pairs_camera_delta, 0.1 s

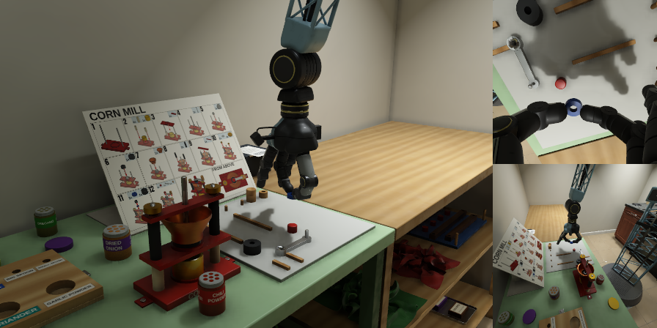R 104 67 1001, 1 96 29, -39 -26 88, 16, tips 0 -22 158, 30 104 172, 0 17 160, -30 103 173. Camera 431, -1 -96 -28

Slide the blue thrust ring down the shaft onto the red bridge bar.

position x=-34 y=-16 z=-41 rotation rx=-0.3 ry=-0.5 rz=-0.3 grip=-15 thumb thumb_x=+0 thumb_y=+8 thumb_z=-3 index index_x=+0 index_y=-2 index_z=+1 middle middle_x=+0 middle_y=-12 middle_z=-5 ring ring_x=+0 ring_y=-4 ring_z=+2
